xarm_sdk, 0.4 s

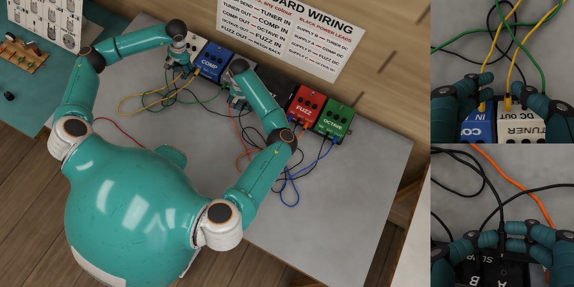R 542 -78 868, 1 -18 -98, -7 98 -18, 6, tips 0 -12 129, 12 10 130, -12 11 130. L 532 204 919, 0 1 -100, 6 100 1, 22, tips 0 20 145, 12 -19 147, -12 -19 147. Base. Camera -136 -279 2087, 37 17 -91, 49 -87 4
right.set_servo_cartesian([542.2, -77.8, 868.1, -169.6, 0.1, -176.2])
right.set_gripper_position(40)
right.move_thumb(0.0, -12.4, 129.2)
right.move_index(11.5, 10.4, 130.1)
right.move_middle(-11.5, 10.7, 130.2)
left.set_servo_cartesian([531.6, 204.2, 919.0, 179.4, 0.2, 176.3])
left.set_gripper_position(147)
left.move_thumb(0.0, 20.1, 145.3)
left.move_index(11.5, -19.0, 146.8)
left.move_middle(-11.5, -18.7, 146.6)
base.move(0.0, 0.0, 0.0)

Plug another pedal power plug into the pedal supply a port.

right.set_servo_cartesian([549.2, -77.3, 866.6, -169.6, 0.2, -176.2])
right.set_gripper_position(0)
right.move_thumb(0.0, -7.7, 126.4)
right.move_index(11.5, 5.4, 128.2)
right.move_middle(-11.5, 7.4, 128.3)
left.set_servo_cartesian([531.6, 204.3, 918.7, 179.5, 0.2, 176.3])
left.set_gripper_position(148)
left.move_thumb(0.0, 20.8, 145.5)
left.move_index(11.5, -19.3, 146.8)
left.move_middle(-11.5, -18.5, 146.6)
base.move(-0.2, -0.1, 0.0)
